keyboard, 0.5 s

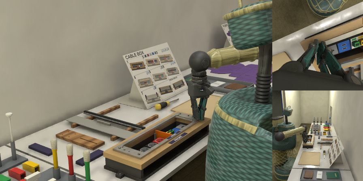R 250 604 1550, 1 100 0, -97 0 -24, 7. Base. Camera 698, -1 30 95, 100 2 0

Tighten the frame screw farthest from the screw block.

> a8 w1 e44 x7
